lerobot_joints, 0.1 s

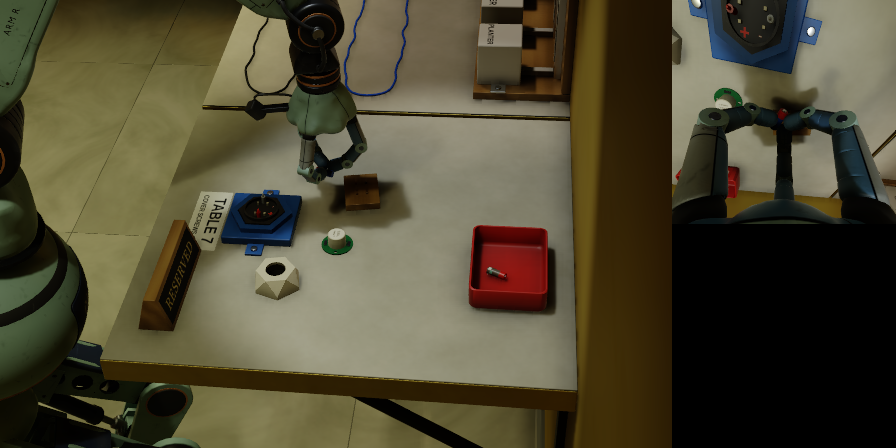R joints 3 13 112 1 44 -54, 416 -20 62, 0 0 -100, 63 78 0, 6, tips 0 -16 133, 7 5 132, -7 5 132. Torso joints 164. Base. Camera 216 -1273 1037, 13 75 -65, 98 -21 -6
{"j1.pos": 2.8, "j2.pos": 12.9, "j3.pos": 112.2, "j4.pos": 1.0, "j5.pos": 43.6, "j6.pos": -54.4, "grip.pos": 4, "thumb_x.pos": 0.0, "thumb_y.pos": -16.5, "thumb_z.pos": 132.7, "index_x.pos": 6.6, "index_y.pos": 4.7, "index_z.pos": 132.2, "middle_x.pos": -7.4, "middle_y.pos": 4.7, "middle_z.pos": 132.2, "t1.pos": 164.1, "forward.pos": 0.0, "left.pos": 0.0, "turn_left.pos": 0.0}

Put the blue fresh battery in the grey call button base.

{"j1.pos": 3.1, "j2.pos": 9.9, "j3.pos": 117.1, "j4.pos": 0.5, "j5.pos": 41.9, "j6.pos": -79.9, "grip.pos": 0, "thumb_x.pos": 0.0, "thumb_y.pos": -11.8, "thumb_z.pos": 129.8, "index_x.pos": 1.7, "index_y.pos": 1.5, "index_z.pos": 128.3, "middle_x.pos": -2.4, "middle_y.pos": 0.5, "middle_z.pos": 128.2, "t1.pos": 164.1, "forward.pos": -0.1, "left.pos": 0.1, "turn_left.pos": 0.0}
